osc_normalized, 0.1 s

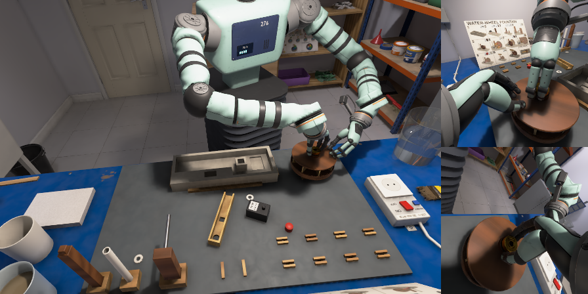R 462 22 101, 1 -1 -100, -21 98 -1, 37, tips 13 15 105, 18 64 105, 4 64 105. L 486 73 96, -27 -61 -74, -88 46 -7, 16, tips 13 -25 105, 18 -54 106, 4 -53 106. Base. Camera 887 -469 650, -71 27 -66, 41 91 -7

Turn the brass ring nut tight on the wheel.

[0.003, 0.003, -0.001, 0.008, 0.010, 0.315, 0.09, 0.000, 0.000, 0.000, 0.000, 0.000, 0.000, 0.000, 0.000, 0.000, 0.000, 0.000, 0.000, 0.000, 0.000, 0.000, 0.56, 0.000, 0.000, 0.000, 0.000, 0.000, 0.000, 0.000, 0.000, 0.000, 0.000, 0.000, 0.000]
